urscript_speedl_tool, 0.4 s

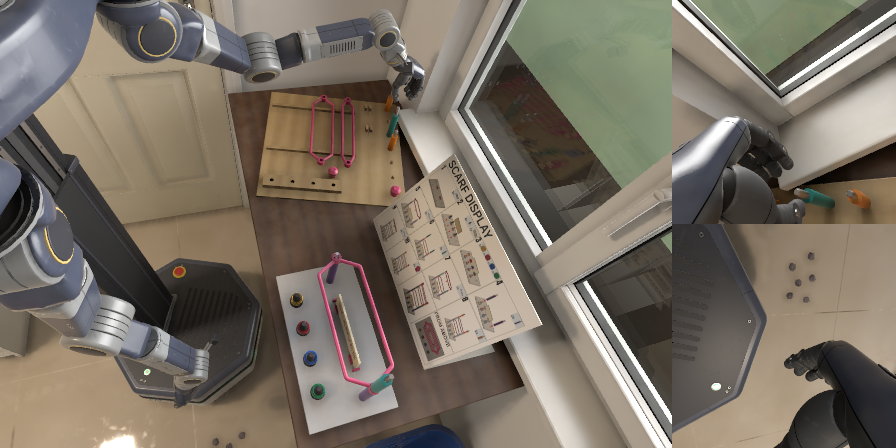R -328 1192 178, -80 58 18, 47 78 -42, 96, tips 15 -12 123, 21 106 124, 4 106 125, -13 107 122, -28 104 102. L 284 724 885, 0 100 -1, -92 -1 -39, 31, tips 15 -24 124, 21 -70 126, 4 -70 126, -12 -70 122, -27 -72 109. Base. Camera 1656, 10 85 52, 99 -12 0

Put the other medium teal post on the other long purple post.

speedl(in_tool([0.000, 0.000, 0.000, 0.00, 0.00, 0.00]), a=5) # right
rq_move(0) # right
set_thumb([0.000, 0.000, 0.000]) # right
set_index([0.000, 0.000, 0.000]) # right
set_middle([0.000, 0.000, 0.000]) # right
set_ring([0.000, 0.000, 0.000]) # right
set_little([0.000, 0.000, 0.000]) # right
speedl(in_tool([-0.042, -0.027, 0.076, 0.00, -0.01, -0.08]), a=5) # left
rq_move(172) # left
set_thumb([0.000, 0.000, 0.000]) # left
set_index([0.000, 0.000, 0.000]) # left
set_middle([0.000, 0.000, 0.000]) # left
set_ring([0.000, 0.000, 0.000]) # left
set_little([0.000, 0.000, 0.000]) # left
set_base([0.000, 0.000, 0.000])
